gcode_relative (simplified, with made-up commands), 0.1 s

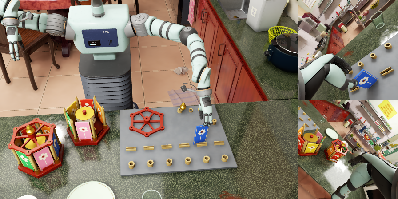R 387 -339 354, 0 0 -100, 100 0 0, 81, tips 13 -10 103, 18 89 104, 3 90 105. L 695 460 164, 0 0 -100, -97 -23 0, 27, tips 13 -20 104, 17 -59 106, 3 -59 105. Base. Camera 1476 159 1036, -73 6 -68, 8 100 0

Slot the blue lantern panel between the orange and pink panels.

T2 G91 G1 X0.0 Y0.0 Z0.0 A0.0 B0.0 C0.0 S26.4
